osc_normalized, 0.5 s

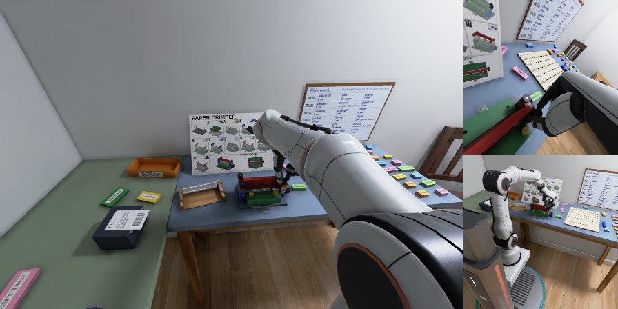R 550 -124 112, 0 1 -100, 42 -91 -1, 7, tips 21 46 177, 23 86 178, 9 62 100, -14 57 89, -30 56 81. Base. Camera 29 147 577, 84 -9 -54, -11 -99 0

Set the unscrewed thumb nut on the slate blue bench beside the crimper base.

[-0.001, 0.003, 0.021, -0.015, -0.003, 0.423, 1.00, 0.000, 0.000, 0.000, 0.000, 0.000, 0.000, 0.001, 0.000, -0.034, 0.002, 0.008, -0.034, -0.007, 0.011, -0.032, 0.000, 0.000, 0.000]
